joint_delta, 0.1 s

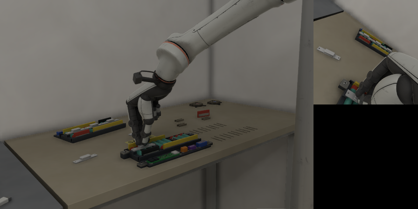R joints -57 2 117 -29 30 24, 380 466 853, 0 1 -100, 75 66 1, 0, tips 22 59 176, 34 70 178, 7 66 175, -14 58 83, -30 58 75. Torso joints 334. Base. Camera -518 355 1149, 98 7 -21, 7 -100 -3

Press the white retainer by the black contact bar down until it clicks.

R499494493506518481501t503531486i495485493m500490495r499501498l500501497 B500500500
